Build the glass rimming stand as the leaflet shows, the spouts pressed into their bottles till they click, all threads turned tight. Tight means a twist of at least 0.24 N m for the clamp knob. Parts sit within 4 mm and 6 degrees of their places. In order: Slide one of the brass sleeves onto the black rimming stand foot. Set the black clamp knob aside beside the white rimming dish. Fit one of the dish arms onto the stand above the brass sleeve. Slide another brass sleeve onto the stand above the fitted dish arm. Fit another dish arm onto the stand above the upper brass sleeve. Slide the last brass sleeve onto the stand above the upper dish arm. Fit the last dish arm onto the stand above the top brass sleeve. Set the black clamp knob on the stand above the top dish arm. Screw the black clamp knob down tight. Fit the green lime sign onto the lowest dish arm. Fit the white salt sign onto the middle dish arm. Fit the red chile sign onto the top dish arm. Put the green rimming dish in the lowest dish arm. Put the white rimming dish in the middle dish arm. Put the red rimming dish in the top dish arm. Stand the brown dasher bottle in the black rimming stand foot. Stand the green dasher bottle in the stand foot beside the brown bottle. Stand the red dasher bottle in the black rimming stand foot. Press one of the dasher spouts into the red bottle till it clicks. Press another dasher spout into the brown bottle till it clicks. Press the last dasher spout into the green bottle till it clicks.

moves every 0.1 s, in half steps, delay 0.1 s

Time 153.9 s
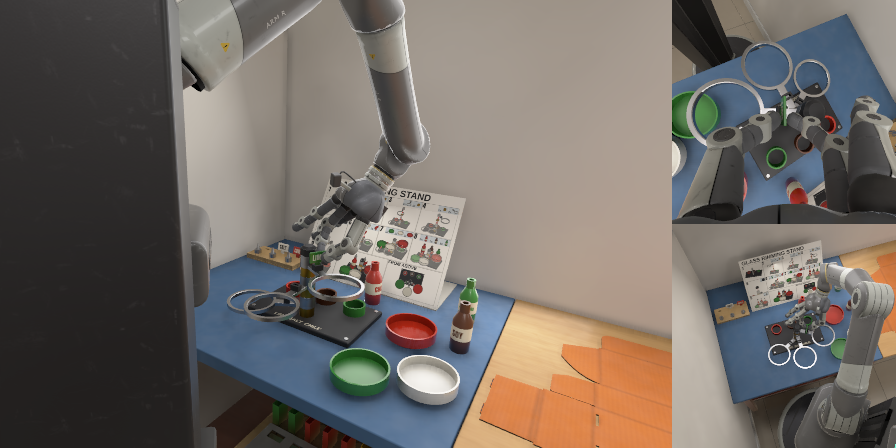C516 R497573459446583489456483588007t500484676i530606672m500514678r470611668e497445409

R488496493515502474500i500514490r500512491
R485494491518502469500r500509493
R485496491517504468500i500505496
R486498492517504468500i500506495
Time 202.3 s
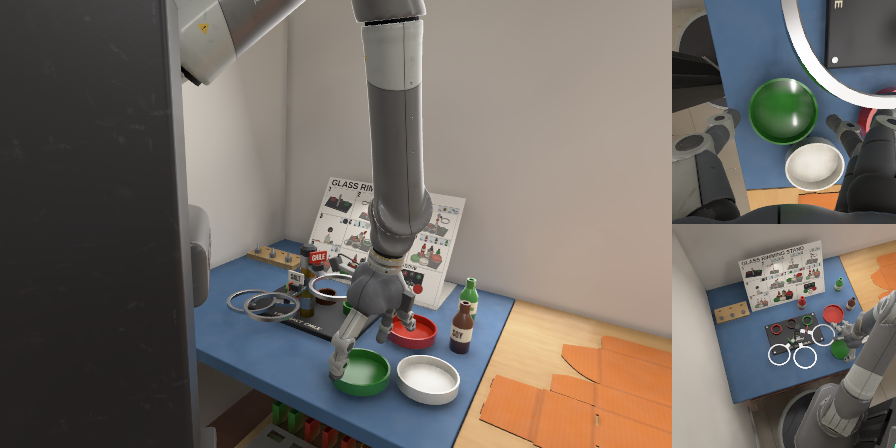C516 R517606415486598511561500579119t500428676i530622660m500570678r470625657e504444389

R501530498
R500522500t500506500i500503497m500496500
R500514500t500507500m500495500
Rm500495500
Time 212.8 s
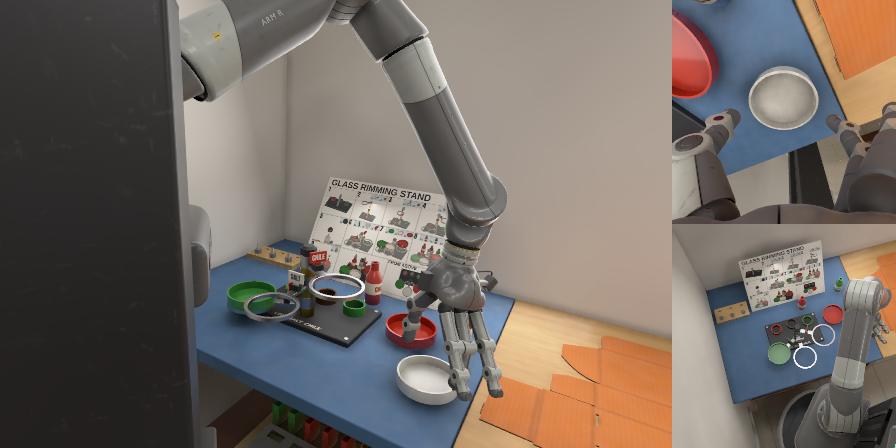C516 R547602412484599493538500408119t500428676i530624657m500570678r470623659e499453418

R500514500
R501526503499498502500
R501536503
R501538503
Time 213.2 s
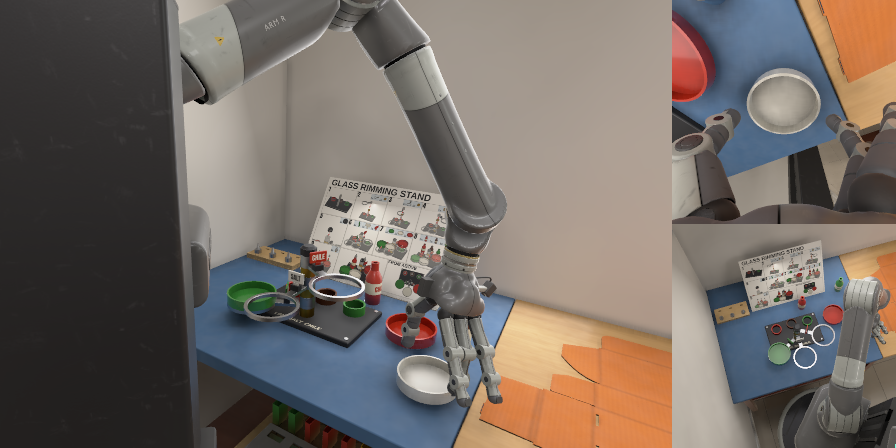C516 R547607412483598493539500408119t500428676i530624657m500570678r470623659e502458419

R498532499
R499522497t500504500m500497500r500502498
R501512498t500505500m500496500
R500504500
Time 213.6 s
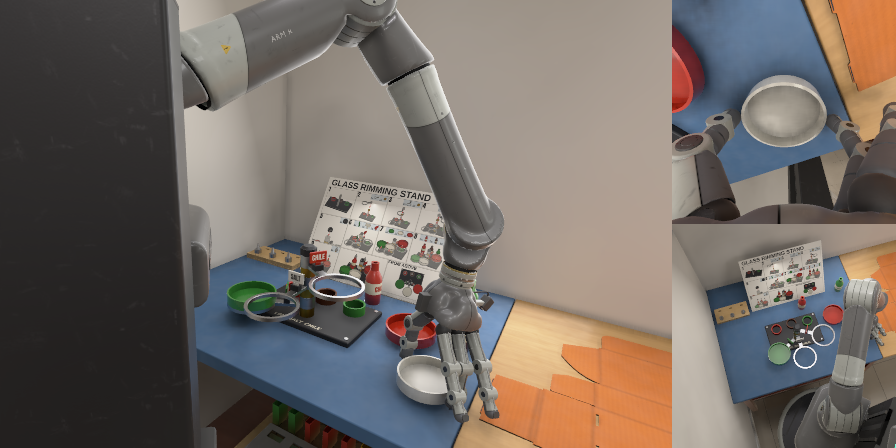C516 R547612412483598493539500408115t500430676i530624657m500568678r470622659e504461419

Rt500503500m500496500
R500500500t500502500m500496500
Rt500502500m500496500
Rt500499500m500499500
Rt500504501i500498502m500492501r500501499
Rt500510501i500493506m500483500r500497502
R500496500t500515501i500493506m500477500r500493505
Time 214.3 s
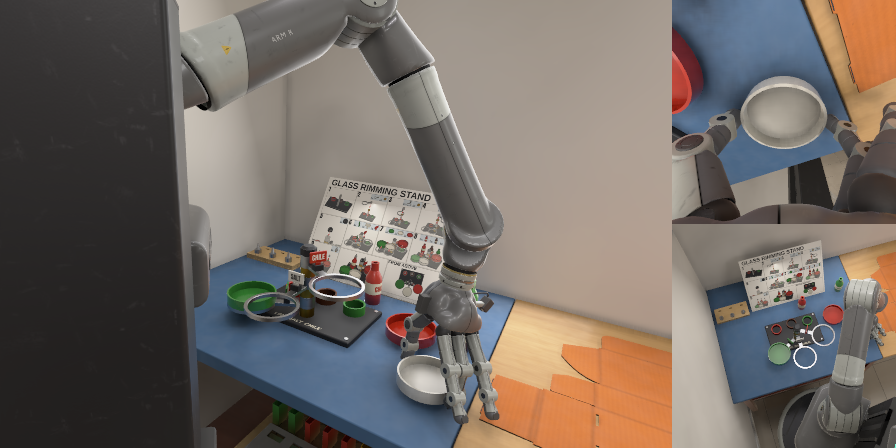C516 R547612412484598493539500408109t500432676i530624658m500564678r470621660e504461419

R500476500i500492506r500492506
R500452500t500517500i500492506m500477499r500495504
R500424500i500492506r500498501
R499402502t500516500i500492505
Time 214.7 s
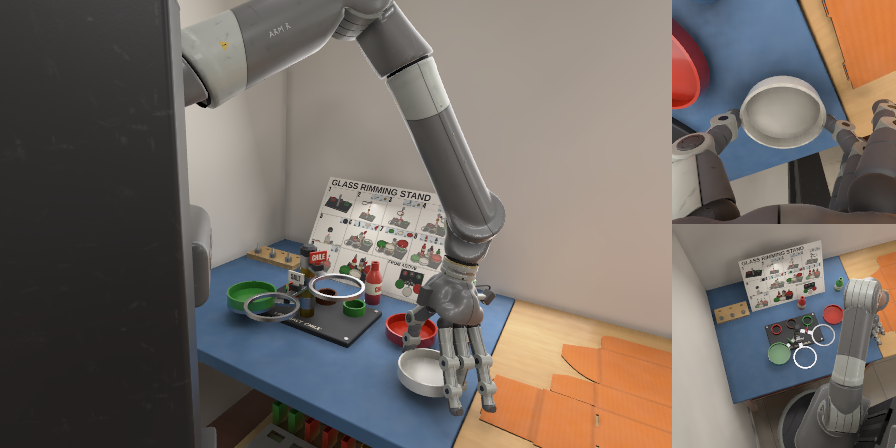C516 R547605412484598493539500408106t500433676i530614666m500562678r470609670e500454418

R499392502i500492505r500499500
R497392501i500492505r500495503e455436478
R494396503i500492505r500493504
R482402508i500492504r500493504
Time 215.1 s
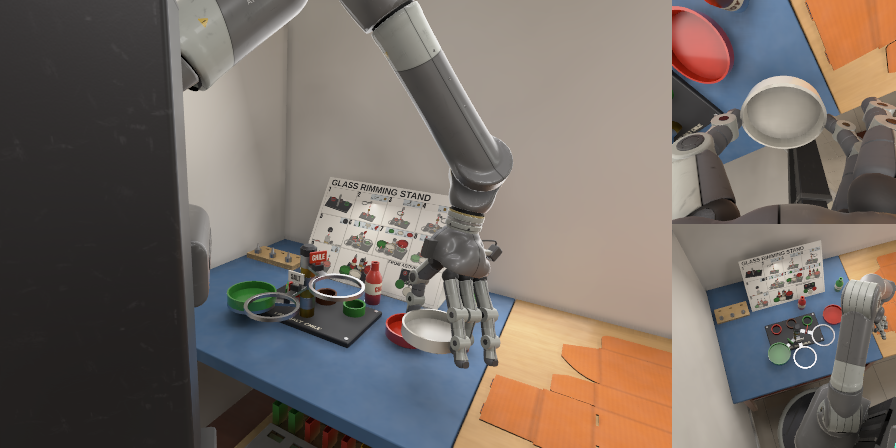C516 R547581412485599493539500408106t500434676i530604672m500563678r470606671e488439414

R447434520
R416466532i500496502r500496502
R403482538i500496501
R399486540
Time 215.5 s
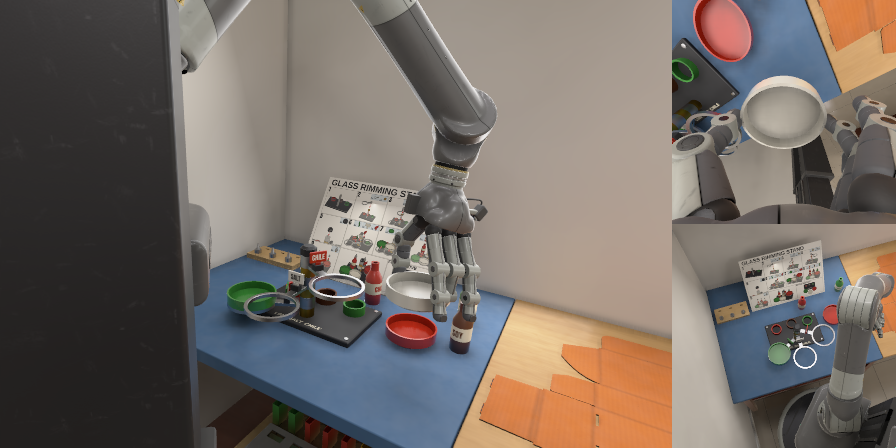C516 R534569417484599493539500408106t500434676i530597675m500563678r470600674e474429412

R400488539m500476499r500498501
R401490537
R400490539
R400488539
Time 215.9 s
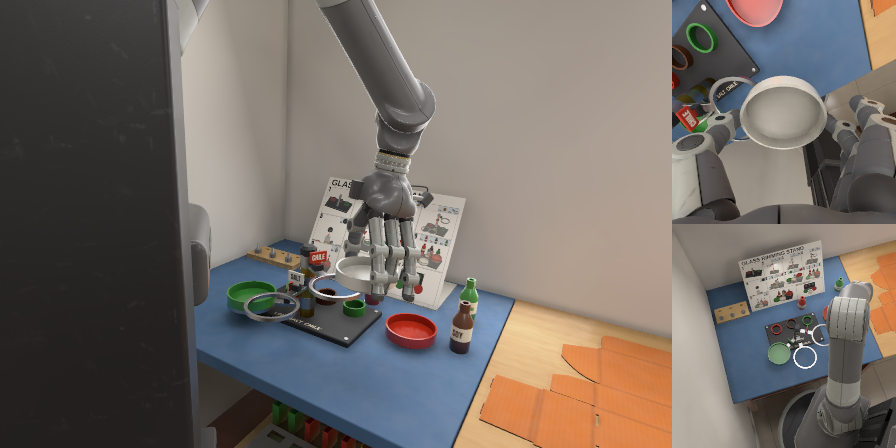C516 R511567425484599493539499408106t500433676i530594676m500563678r470598675e460422410

R401488537e453478474
R401488537
R401488537
R403494538501500503500
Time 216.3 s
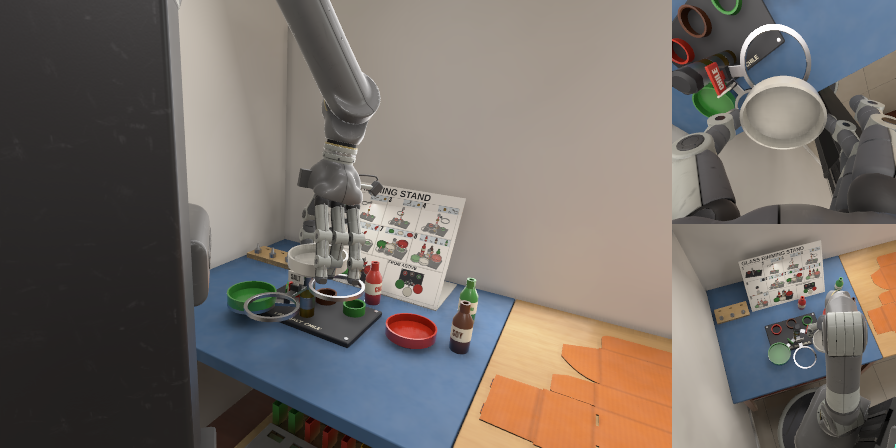C516 R489564434484599493539499408106t500433676i530594676m500563678r470598675e448417404

R418520533
R439550524
R469574514
R491586504
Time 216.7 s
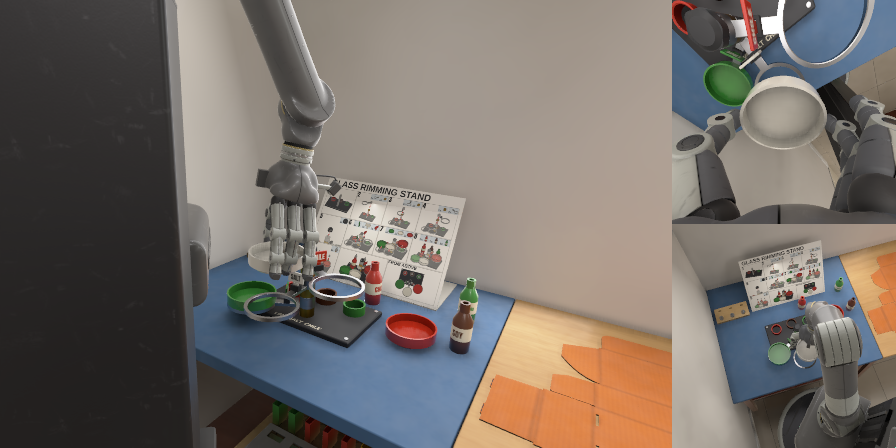C516 R472571440484598493539499408106t500433676i530594676m500563678r470598675e447420412

R501570498
R504544498
R504520498
R501506498
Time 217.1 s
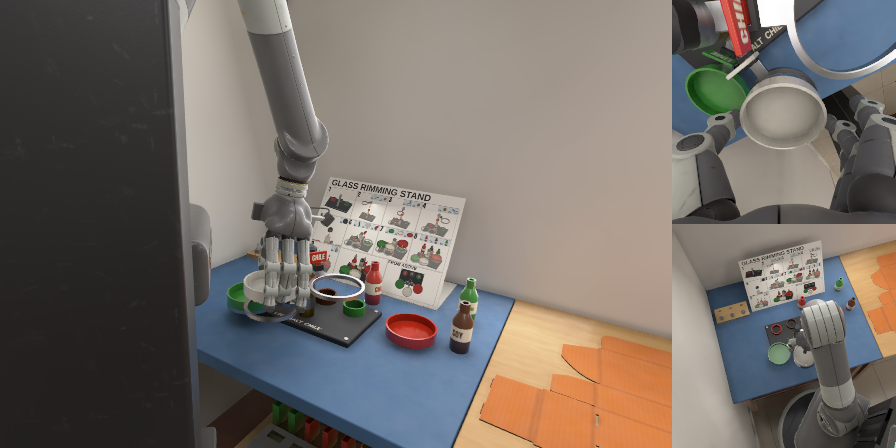C516 R472585440483598492539500408106t500433676i530594676m500563678r470598675e453426422

hold
hold
hold
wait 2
R500510500498500499500
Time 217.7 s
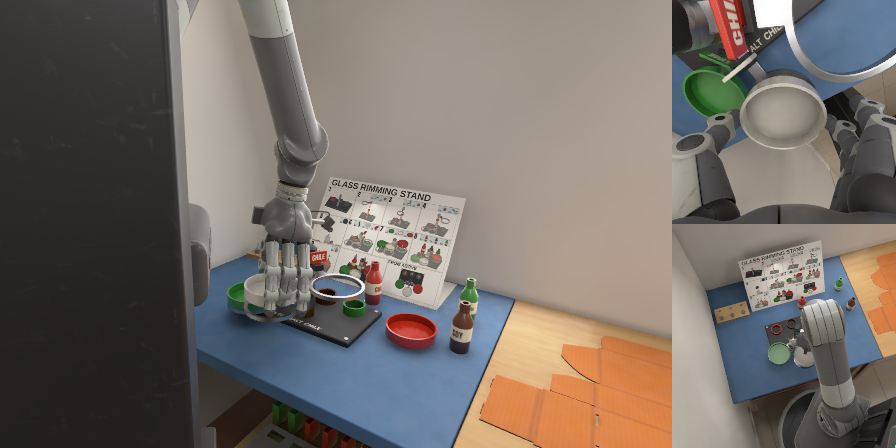C516 R472585440483598493539500408106t500433676i530594676m500563678r470598675e453426421

R498520499498500496500
R498522499
R500518500
R500514500
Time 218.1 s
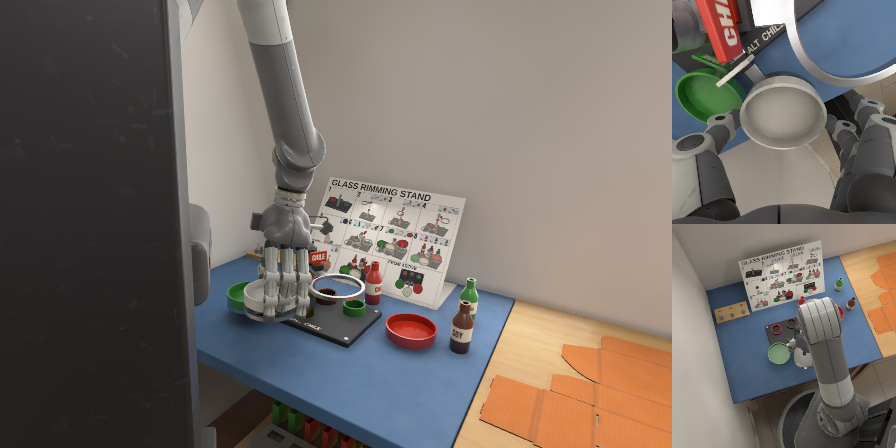C516 R472589440485598492539498408106t500433676i530594676m500563678r470598675e454429426

R500508500
hold
R498500499
hold
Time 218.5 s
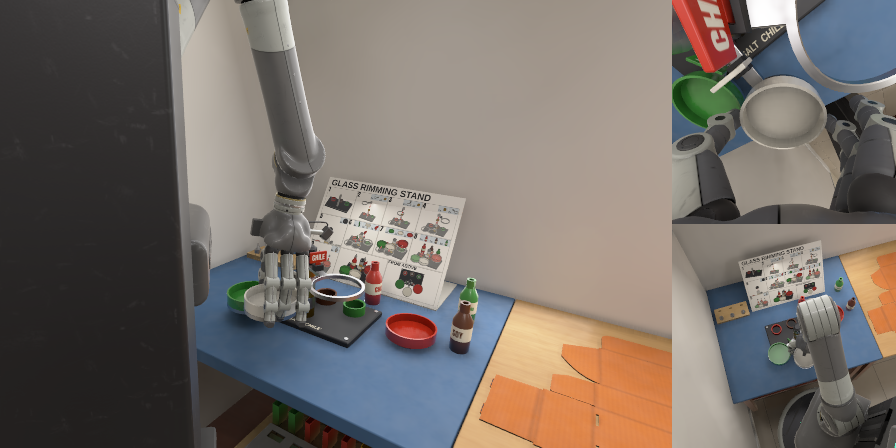C516 R472591440485599492539498408106t500433676i530594676m500563678r470598675e455430426

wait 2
Rt500508501m500488501
R500498500t500501500m500500501
Rt500499500m500501500
Rt500498500m500501500
hold
Ri500502499m500501500r500502499
R500496500t500499500i500504498m500502500r500503498
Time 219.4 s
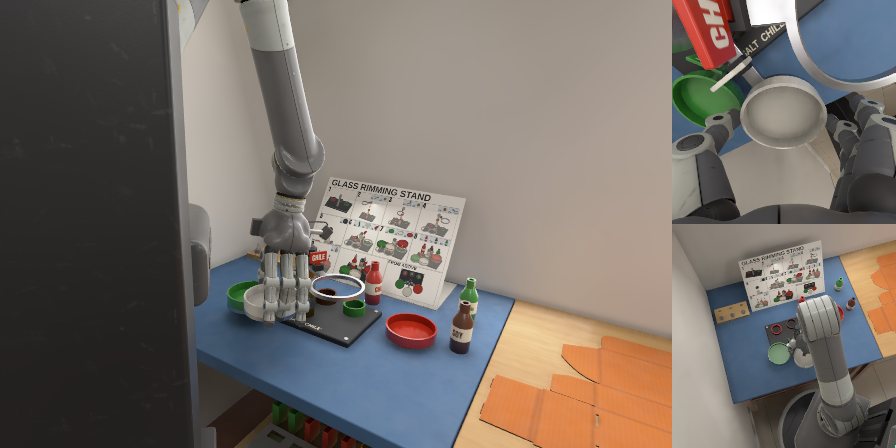C516 R472591440485599492539498408111t500431676i530594676m500565678r470598675e455430426

R500480500
R500458500t500502500i500504498r500504498
R502432501t500501500i500515492m500504500r500513492e467460446
R506412501t500499500i500516491r500516490e461456428
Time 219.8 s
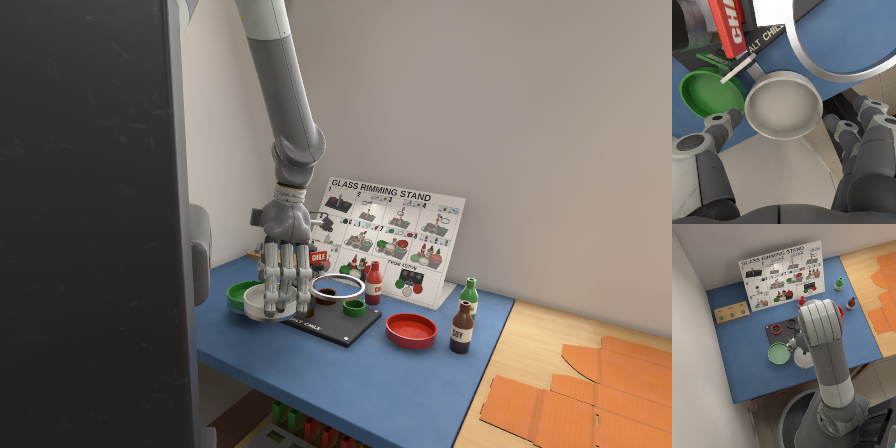C516 R472582440485599492539499408113t500431676i530601672m500568679r470604672e450424419

R526410504497502501500t500498500i500520488r500516489e471462432
R546420509497504501500t500497500i500514490r500513490
R571444514499506502500i500509493
R589468515499506502500t500498500i500504497r500505495
